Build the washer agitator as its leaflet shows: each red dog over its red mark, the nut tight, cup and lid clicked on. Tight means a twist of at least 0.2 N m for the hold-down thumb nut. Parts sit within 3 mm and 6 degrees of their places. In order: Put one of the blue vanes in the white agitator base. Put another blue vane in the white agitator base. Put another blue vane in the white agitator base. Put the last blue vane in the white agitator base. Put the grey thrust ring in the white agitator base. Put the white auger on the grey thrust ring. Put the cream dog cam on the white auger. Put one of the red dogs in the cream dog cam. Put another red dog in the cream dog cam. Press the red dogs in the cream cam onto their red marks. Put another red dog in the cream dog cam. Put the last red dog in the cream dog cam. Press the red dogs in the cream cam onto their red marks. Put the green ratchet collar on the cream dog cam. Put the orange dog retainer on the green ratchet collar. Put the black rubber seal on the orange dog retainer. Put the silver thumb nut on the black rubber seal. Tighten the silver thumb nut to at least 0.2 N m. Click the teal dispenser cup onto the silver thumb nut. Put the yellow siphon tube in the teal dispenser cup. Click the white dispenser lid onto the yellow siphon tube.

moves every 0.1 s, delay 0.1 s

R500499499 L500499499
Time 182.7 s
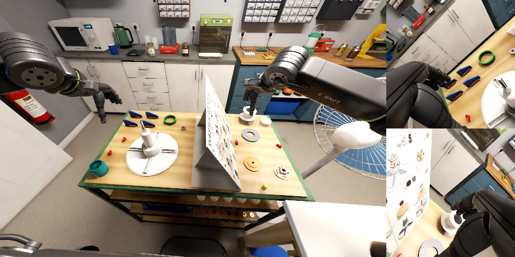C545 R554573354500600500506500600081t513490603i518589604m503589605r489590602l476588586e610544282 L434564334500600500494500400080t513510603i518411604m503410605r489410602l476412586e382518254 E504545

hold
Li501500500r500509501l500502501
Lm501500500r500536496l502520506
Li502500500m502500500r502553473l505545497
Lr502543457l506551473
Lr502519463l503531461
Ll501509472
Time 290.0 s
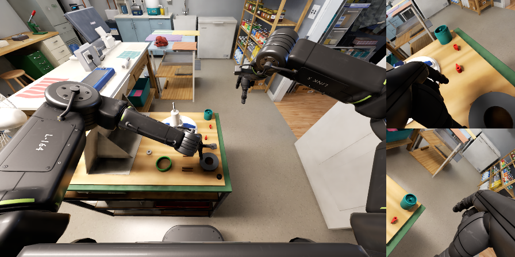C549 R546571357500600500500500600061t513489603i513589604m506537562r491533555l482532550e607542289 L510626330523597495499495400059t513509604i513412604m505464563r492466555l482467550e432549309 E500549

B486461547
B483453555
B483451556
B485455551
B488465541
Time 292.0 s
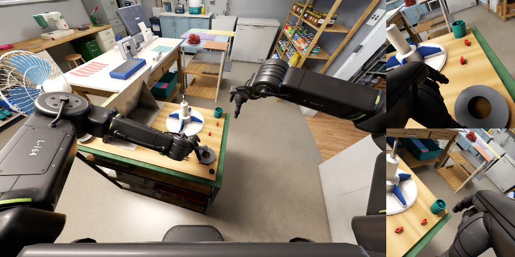C548 R539590348485599500500500600059t513490603i513588604m506537562r491533555l482532550e611549286 L507628330542591499500499400059t513509604i513412604m505464563r492466555l482467550e420556306 E500549

R480554472500500514500 L497513499
R480555472499500514500 L498507499
R480555472499500514500
R480555471500500513500
R480554471500500513500
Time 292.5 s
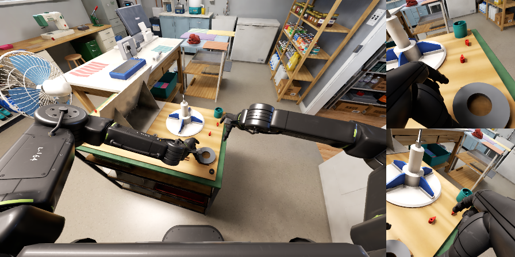C548 R531610339468595500500500600059t513490603i513588604m506537562r491533555l482532550e613562282 L506631330545589500500500400059t513509604i513412604m505464563r492466555l482467550e417561304 E500549

R481553472500500513500
R484550477500500511500
R489544483500500508500
R493530489e497516497
hold
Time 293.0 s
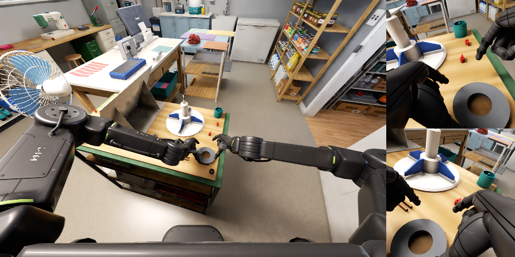C548 R525630331455589500500500600059t513490603i513588604m506537562r491533555l482532550e612574278 L506631330545589500500500400059t513509604i513412604m505464563r492466555l482467550e417561305 E500549

R498506497
hold
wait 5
R499499498
hold
hold
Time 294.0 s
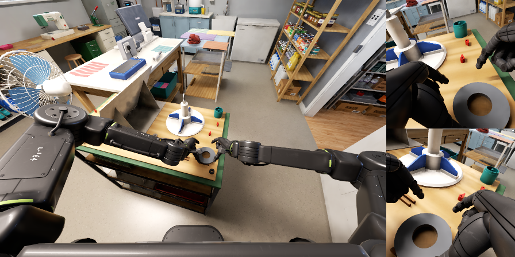C548 R524631330455589500500500600059t513490603i513588604m506537562r491533555l482532550e612574278 L506631330545589500500500400059t513509604i513412604m505464563r492466555l482467550e417561305 E500549

R500499499
hold
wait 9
R499505499 L502505499501500500500e505501502
R499510498 L504511499
R500515498501499501500 L506515499
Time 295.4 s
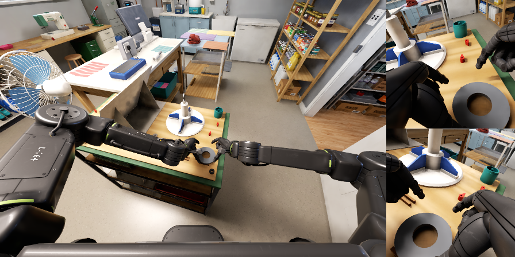C548 R524632330455589500500500600059t513490603i513588604m506537562r491533555l482532550e612575278 L507632330545589500500500400059t513509604i513412604m505464563r492466555l482467550e419562305 E500549

R500516498 L506516499
R499516498 L505515499
R498514499500500500500 L504514499
R497511499 L503511499
R497507499 L502508499
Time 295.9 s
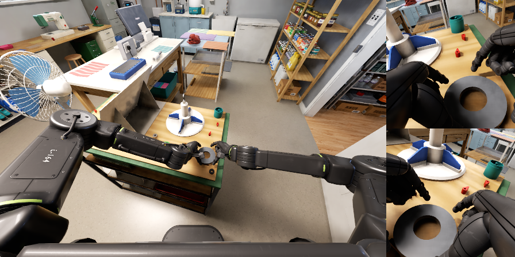C548 R524638330454589500499500600059t513490603i513588604m506537562r491533555l482532550e611578278 L509638330545589500500500400059t513509604i513412604m505464563r492466555l482467550e421567305 E500549

R497504499
hold
hold
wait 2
Rt500503501i500497501 Lt500497501i500501501
Rt500511501i500488501 Lt500490501i500506501
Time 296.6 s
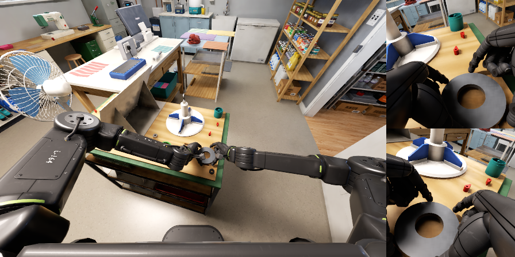C548 R523639330454589500500500600058t513491603i513587604m506537562r491533555l482532550e610579278 L509640330545589500500500400058t513509604i513412604m505464563r492466555l482467550e422568305 E500549

Rt500516501i500484501 Lt500486501i500510501
Rt500513500i500490500 Lt500491500i500514500
Rt501503501i501496501l501500499 Lt500499501i500505502m500500499
R499499499t502505502i501492502m500500497r500500498l501500498 Lt501495502i501508503m500500497r500500498l501500498
Rt503506502 Li502507502
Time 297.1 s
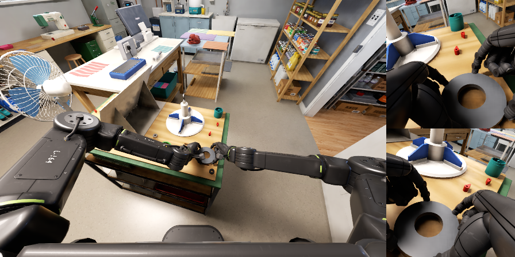C548 R524639330454589500500500600048t511498604i512579605m506537562r491533555l482532550e611579278 L509639330545589500500500400049t512503605i512419606m505463561r492466555l482467549e422567305 E500549

Rt503510501i501490501m500500497r500500497l501500498 Lt501493501i501507501m500500497r500500497
Rm500500497l501500498 Lm500500497l500500498
Li501506501r500500498
Rm500500497r500500498l500500498 Lm500500497r500500498l500500498
hold
Lm500500498r500500498l500499498
R498496499m500501498r500501498l500501499 L500496499
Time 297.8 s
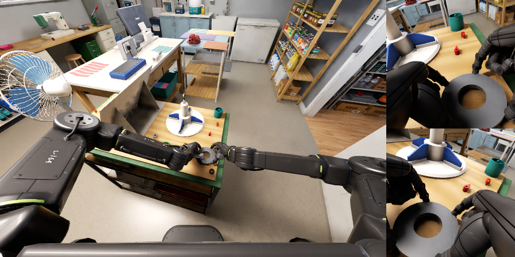C548 R524639330454589500500500600047t512498605i512578605m506537556r492533551l482533546e611579278 L509639330545589500500500400048t512502605i512419606m505463556r492467550l482466545e422567305 E500549

R495486500 L497486501
R491474502 L494474502m500499499r500499499e493479501
R486463505r500501499l500501499 L488463505e486470499
R482457507 L484457507e483464497
R479454510 L481455510e480464494
